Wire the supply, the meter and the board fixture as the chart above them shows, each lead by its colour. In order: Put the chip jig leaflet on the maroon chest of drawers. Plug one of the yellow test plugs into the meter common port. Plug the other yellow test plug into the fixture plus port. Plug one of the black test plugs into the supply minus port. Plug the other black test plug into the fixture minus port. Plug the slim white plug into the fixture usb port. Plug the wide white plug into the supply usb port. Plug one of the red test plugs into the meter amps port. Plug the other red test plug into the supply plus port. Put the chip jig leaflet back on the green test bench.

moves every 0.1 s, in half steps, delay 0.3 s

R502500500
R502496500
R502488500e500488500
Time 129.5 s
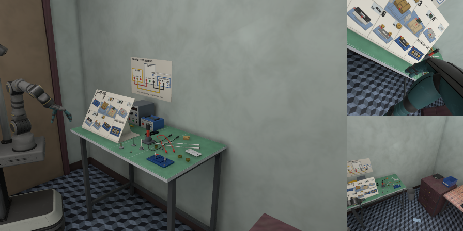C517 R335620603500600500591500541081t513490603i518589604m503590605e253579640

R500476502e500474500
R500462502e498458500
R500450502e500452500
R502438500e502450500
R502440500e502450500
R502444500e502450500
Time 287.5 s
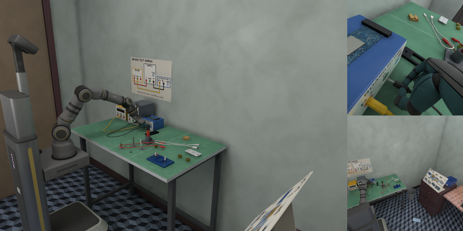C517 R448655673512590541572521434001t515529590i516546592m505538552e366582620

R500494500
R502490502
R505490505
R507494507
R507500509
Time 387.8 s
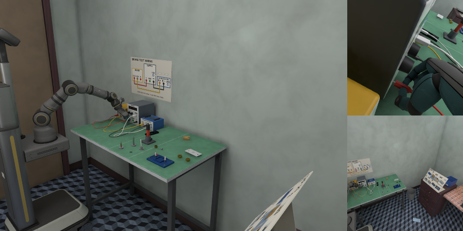C517 R414654708516592535569515429000t514530590i516546591m505538553e330583662

hold
hold
R505500505500498500500
R503500504
R500500502
R500500500
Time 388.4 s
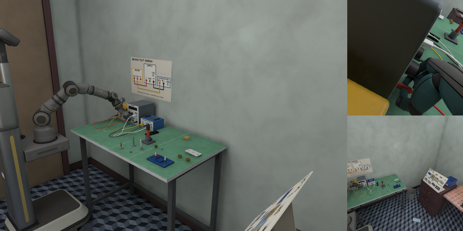C517 R415654709516592535569515429000t513530589i516546591m505538553e331584663

R500500500
hold
hold
Rt504512494i502489494
Rt501504498i500496498
Rt500499500i500501500
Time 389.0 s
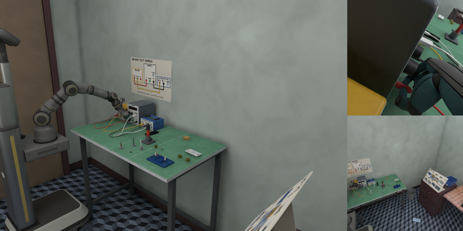C517 R415654709516592535570515430000t514530590i516546591m505538553e330583662

Rt500499500
Rt500498500i500501500
R500500500t500498500i500502500
Rt500495501i499506500m500500501
Rt501495500i499507499m500499505
Rt501498501i499504500m500498506
Rt501501500m500499506
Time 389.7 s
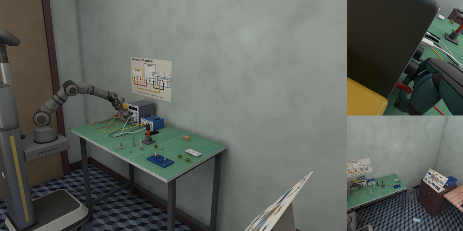C517 R415654709516592535570515430004t513527590i515549592m505538553e330583662

R499496496m500500505
R490482485
R477464469
R456444448
R440430434
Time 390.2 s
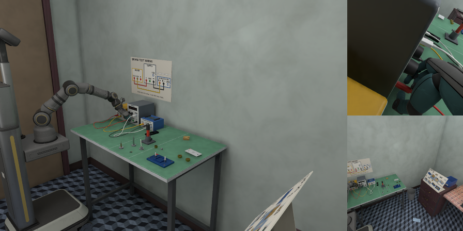C517 R415654709516592535570515430008t514525590i514555592m505536561e330582662

R426424426
R420424425
R421428429
R427434434
R441446446
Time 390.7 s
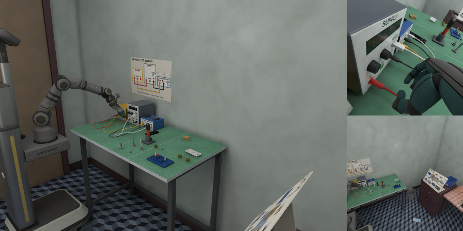C517 R404641697516592536570515430008t514525590i514555592m505536562e313569652

R455460458
R474478476
hold
hold
hold
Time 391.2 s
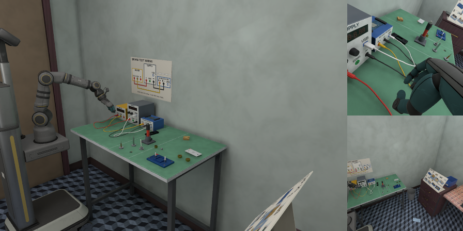C517 R390629684516592535570515430008t514525590i514555592m505536562e295563647

R502498502
R502490502e502492500
R502478502e500478500
R500462500e500462500
R500446500e498452500
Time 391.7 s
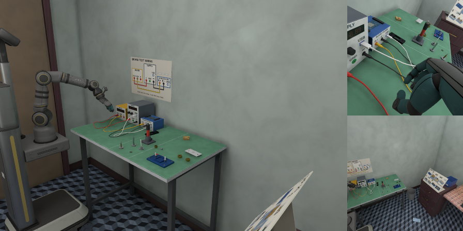C517 R389628684516592535570515430008t514525590i514555592m505536562e295563647

R500436500e496448499
R502438500e498448500
R502446500e500448500
R502448500e500448500
R500450500e500448500
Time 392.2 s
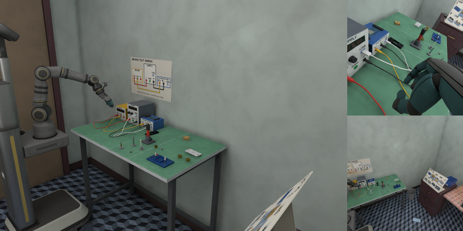C517 R389617684516592535570515430008t514525590i514555592m505536562e295554647

R500448500e500448500
R502448500e500448500
R502450500e502448500
R502458502e504448499
R500472502e504458499
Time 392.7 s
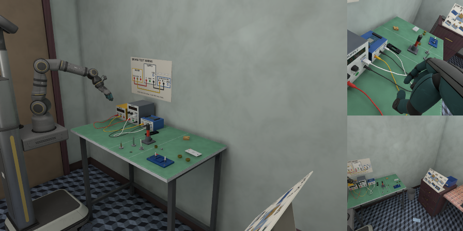C517 R389606684516592535570515430008t514525590i514555592m505536562e295542647

hold
hold
hold
hold
hold
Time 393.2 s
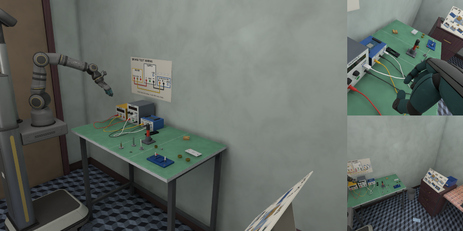C517 R389600684516592535570515430008t514525590i514555592m505536562e295535647

hold
Rt500497503i500503504m500500504
Rt500488511i498514512m499503518
Rt501477514i500525513m498521536
Rt500471510i502528507m498541537
Rt499477503i504517501m499549524
Rt498487499i504509499
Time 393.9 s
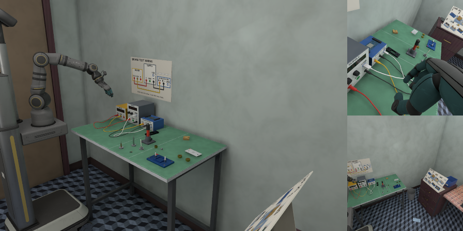C517 R389600684516592535570515430028t515514601i513570604m504539581e295535647

Rt498494498m500518500
R502500500t499497499
hold
B500498500
B500494500
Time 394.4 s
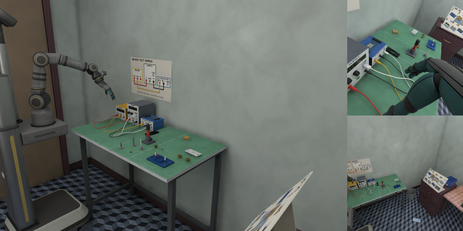C517 R389600684516592535570515430081t513490603i518589604m503589605e295535647

B499489500
B499484500
R502500498 B499479500
B499474500
B499469500
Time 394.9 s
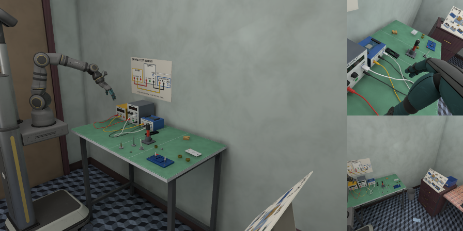C517 R392600681516592535570515430081t513489603i518589604m503590605e298535644

B499465499
B499460499
B498456500
B498451500
B498448500
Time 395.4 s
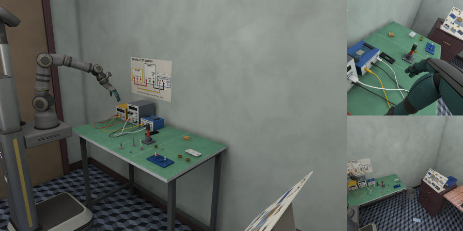C517 R404600670516592535570515430081t513489603i518589604m503590605e310535633

B498444500
B498441500
B497437499
B497434499
B497431499
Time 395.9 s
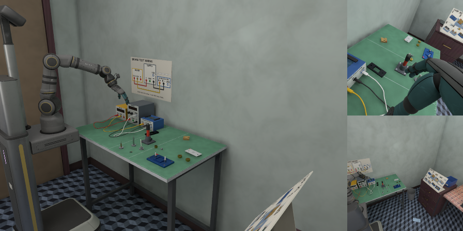C517 R423600651516592535570515430081t513489603i518589604m503590605e329535614

B497429500
B497427500
B497425500
B497423499
B497422499
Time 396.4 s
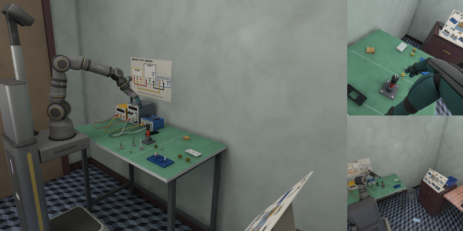C517 R449600626516592535569515430081t513489603i518589604m503590605e355535589

B497421499
B497420500
B497420500
B497420499
B497420499
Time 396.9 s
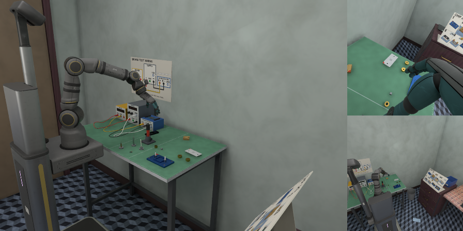C517 R478600597516592535569515429081t513489603i518589604m503590605e383535561

B497420499
B497422500
B497423500
B497425500
B497426499
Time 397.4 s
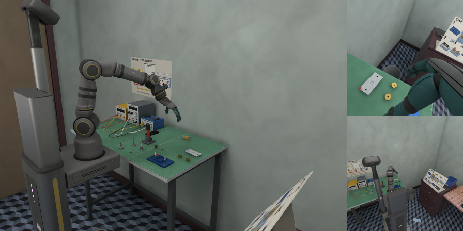C517 R507600569516592535569515429081t513489603i518589604m503590605e412535533

B497429499
B497431499
B497434500
B497436500
B498440500
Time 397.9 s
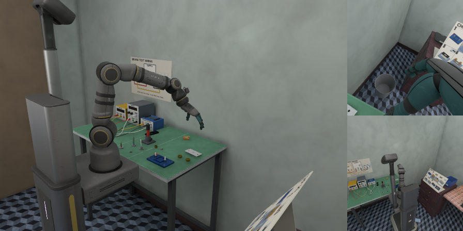C517 R534600542516592535569515429081t513489603i518589604m503590605e439535507

B498443499
B498447499
B498451500
B498455500
B498460500
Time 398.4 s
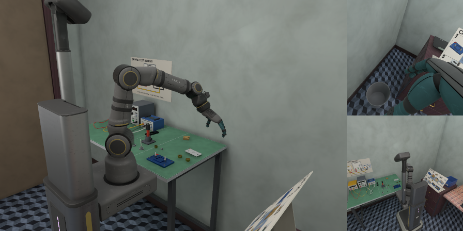C517 R556600521516592535569515429081t513489603i518589604m503590605e461535485

B499464500
B499469500
B499473500
B499478499
B499483500
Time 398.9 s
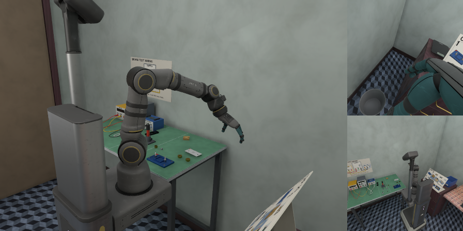C517 R570600507516592535569515429081t513489603i518589604m503590605e475535471

B499488500
B500493500
hold
hold
hold
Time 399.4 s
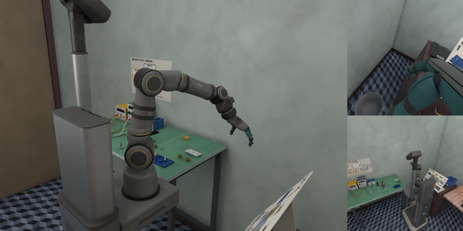C517 R576600501516592535569515429081t513489603i518589604m503590605e481535465

hold
hold
R495480482t500508501i500494501m500496500
R488458463t500513501i500488501m500490500
R481430440498500502500t500515501i500486501m500487501
R475414427499500504500t500513500i500489500m500487500
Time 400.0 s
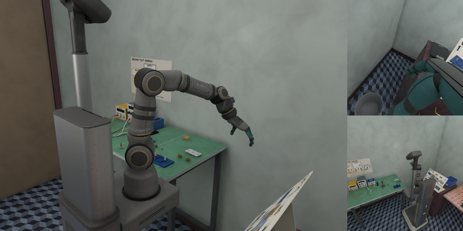C517 R575599500516592535569515429081t513491604i518587605m503589605e480535465

R471404417499500506500t500513500i500489500m500488500
R471400413497500507500t500507500i500489500m500488500
R470402411495500509500t500507500i500496500m500490500
R472404409496500511500i500495500m500495500
R471410403496500511500m500497500
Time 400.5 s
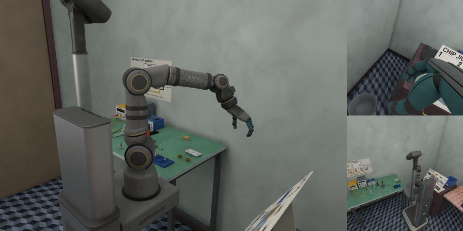C517 R570582485514593534568516429044t513511604i518567606m503570605e468534464

R472416397496500513500t500504499i500495499
R473428391494500513500t500501500i500499500
R477442384494500513500t500504500i500497500m500498500
R479466376494500513500t500499500i500501500m500499500
R487486371494498515500t500499500
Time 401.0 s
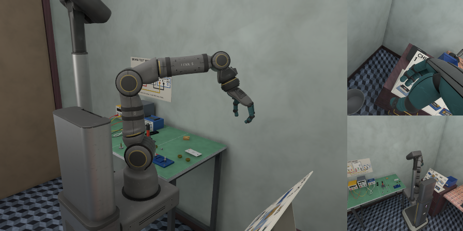C517 R563562463507595531567519428033t513517604i518562605m503563605e465535463

R498506369494500515500
R513518371494500515500
R525530371494500513500
R532536374494498513500
R538542377494498513500
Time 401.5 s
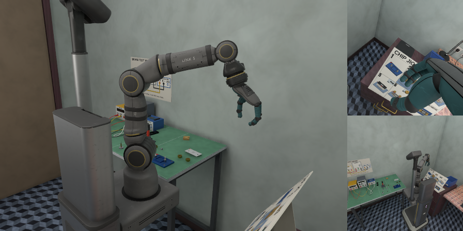C517 R560559435496596528565523428034t513516604i518562605m503562605e472534460

R542544378494500511500
R547546382496500511500
R549548381495500509500
R551550383495498507500
R549552385495500507500
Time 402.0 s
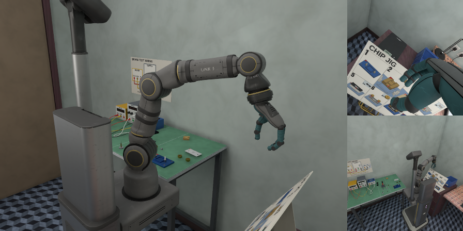C517 R568568408487596524563527428034t513516604i518562605m503562605e491537453

R548552390
R542552401498500502500
R526550429
R510544462
R500528488
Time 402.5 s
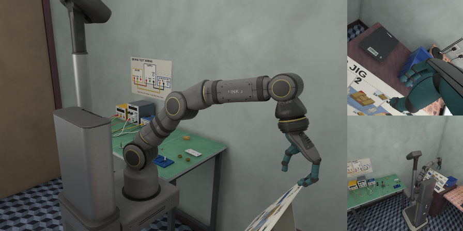C517 R578579383481596522562529427034t513516604i518562605m503562605e511553436

R500514500498500500500
hold
hold
R500498502
hold
